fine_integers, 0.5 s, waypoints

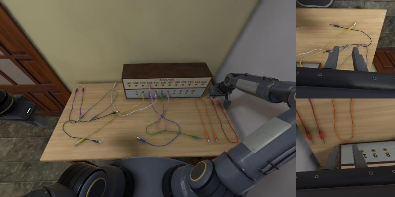R 534 -411 164, 31 2 -95, -4 100 1, 29. L 240 391 383, 11 0 -99, 5 100 1, 28. Base. Head 0 52. Camera 47 0 773, 61 0 -79, 0 -100 0
53354,-41073,16426,-543,28228,164,2871,23956,39099,38264,691,30342,40,2840,0,0,0,10,9092

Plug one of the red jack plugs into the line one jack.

51708,-51369,15583,-582,28770,111,2871,23966,39054,38277,688,30341,45,2840,6,-1,0,10,9088
